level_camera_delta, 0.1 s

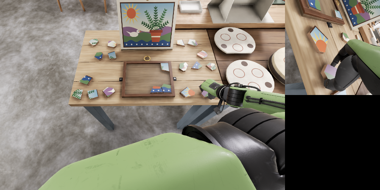R 335 661 329, 26 95 16, -55 1 83, 21, tips 15 21 124, 16 72 126, 6 44 68, -10 40 59. Base. Head -17 64. Camera 683, 0 90 43, 100 0 0

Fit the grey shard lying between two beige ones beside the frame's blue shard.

R497491501499503498485t501509499i501492499m500500497r500501498 B500500500 E500500
